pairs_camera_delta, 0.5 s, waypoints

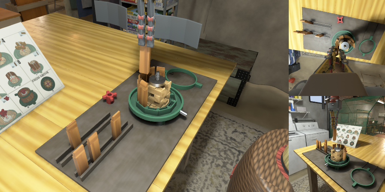R 8 -163 586, -4 79 62, 33 -57 75, 9. Camera 558, 2 -78 -63

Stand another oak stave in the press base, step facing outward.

position x=+91 y=-30 z=+71 rotation rx=-0.7 ry=+23.4 rz=+18.0 grip=-9
